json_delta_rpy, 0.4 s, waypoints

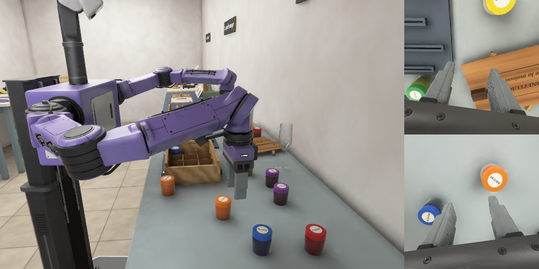R 581 -343 104, 0 0 -100, -21 98 0, 51. L 594 304 105, 1 0 -100, 100 -5 1, 51. Base. Camera 514 -939 434, -3 95 -30, 100 3 -1

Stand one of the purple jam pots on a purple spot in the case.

{"right": {"position": {"x": -0.1, "y": 0.7, "z": 0.3}, "rotation": {"roll": -0.1, "pitch": 0.0, "yaw": 0.0}}, "left": {"position": {"x": 0.1, "y": 1.1, "z": -0.1}, "rotation": {"roll": -0.1, "pitch": -0.1, "yaw": 0.3}}, "base": {"forward": 82.1, "left": 5.9, "turn_left": 8.7}}
